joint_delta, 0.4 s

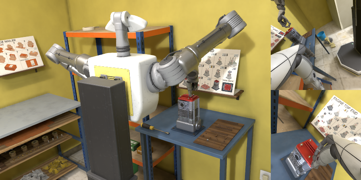R joints 111 49 -117 118 -131 41 -82, 555 -79 257, 3 4 -100, 94 34 4, 0, tips 18 42 123, 19 61 124, 7 49 68, -11 47 60. L joints 17 102 -67 141 81 -16 -36, 311 359 117, 0 0 -100, -30 95 0, 74, tips 9 10 133, 16 -112 134, 6 -47 81, -11 -43 72. Torso joints 874. Base. Camera -827 -788 817, 73 61 -31, 62 -78 -8

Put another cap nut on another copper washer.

R507498488487501433444500t501506497i501493497m500500500r500500500 L500500500500499500501501t500500500i500500500m500500500r500500500 B500500500
